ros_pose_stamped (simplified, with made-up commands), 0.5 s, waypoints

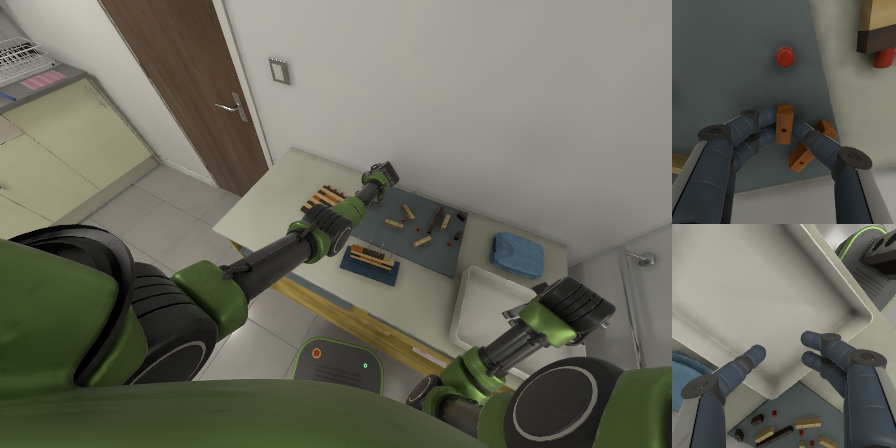R 330 -447 156, 0 0 -100, -54 84 0, 35, tips 0 -27 146, 12 25 147, -12 25 147. L 754 -8 31, 13 -11 -98, 67 74 0, 11, tips 0 15 146, 12 -14 147, -12 -14 147. Base. Camera 103 13 800, 53 12 -84, 21 -98 0
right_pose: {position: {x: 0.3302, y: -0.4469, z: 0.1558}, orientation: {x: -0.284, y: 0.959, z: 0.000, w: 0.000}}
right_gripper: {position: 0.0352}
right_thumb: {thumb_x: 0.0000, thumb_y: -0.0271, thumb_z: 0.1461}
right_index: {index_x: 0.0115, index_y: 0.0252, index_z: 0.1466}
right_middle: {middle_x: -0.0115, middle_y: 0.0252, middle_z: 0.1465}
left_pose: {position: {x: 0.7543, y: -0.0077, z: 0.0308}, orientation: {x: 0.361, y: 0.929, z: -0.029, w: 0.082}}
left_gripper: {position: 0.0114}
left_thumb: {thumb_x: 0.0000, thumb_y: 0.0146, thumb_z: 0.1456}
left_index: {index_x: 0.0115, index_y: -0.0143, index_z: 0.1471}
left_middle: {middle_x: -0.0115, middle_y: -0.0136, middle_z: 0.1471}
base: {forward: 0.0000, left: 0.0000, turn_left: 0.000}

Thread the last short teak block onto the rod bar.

right_pose: {position: {x: 0.3299, y: -0.4468, z: 0.1560}, orientation: {x: -0.283, y: 0.959, z: -0.001, w: 0.000}}
right_thumb: {thumb_x: 0.0000, thumb_y: -0.0272, thumb_z: 0.1460}
right_index: {index_x: 0.0115, index_y: 0.0259, index_z: 0.1465}
right_middle: {middle_x: -0.0115, middle_y: 0.0253, middle_z: 0.1465}
left_pose: {position: {x: 0.7085, y: -0.0214, z: 0.1116}, orientation: {x: 0.423, y: 0.902, z: -0.039, w: 0.077}}
left_gripper: {position: 0.0000}
left_thumb: {thumb_x: 0.0000, thumb_y: 0.0087, thumb_z: 0.1440}
left_index: {index_x: 0.0115, index_y: -0.0099, index_z: 0.1462}
left_middle: {middle_x: -0.0115, middle_y: -0.0085, middle_z: 0.1455}
base: {forward: -0.0001, left: 0.0000, turn_left: -0.001}
